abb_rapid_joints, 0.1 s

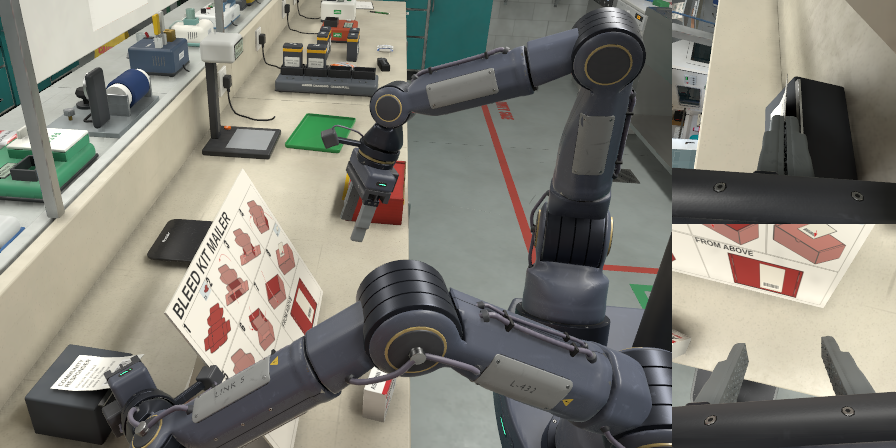R joints -77 32 -85 107 22 55 -35, 443 -175 200, 26 8 -96, 33 -94 1, 64. L joints 2 60 -19 63 -92 -56 -21, 737 146 103, 60 -74 -30, -34 11 -93, 0. Torso joints 531. Base. Camera 382 768 744, 8 -86 -50, -99 -11 3
T_ROB_R: MoveAbsJ [-77.4,31.7,-85.4,106.9,21.6,54.7,-35.0], vmax, fine, tool0;
T_ROB_R: g_MoveTo 64.0;
T_ROB_L: MoveAbsJ [2.5,60.2,-18.9,63.2,-91.7,-56.3,-20.8], vmax, fine, tool0;
T_ROB_L: g_MoveTo 0.3;
Set_torso [530.7];
Set_base [0.0,0.0,0.0];

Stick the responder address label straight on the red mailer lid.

T_ROB_R: MoveAbsJ [-77.3,31.7,-85.4,106.9,21.6,54.7,-35.0], vmax, fine, tool0;
T_ROB_L: MoveAbsJ [4.7,57.8,-18.0,64.2,-90.2,-58.5,-26.3], vmax, fine, tool0;
T_ROB_L: g_MoveTo 0.0;
Set_base [0.0,-0.1,0.0];
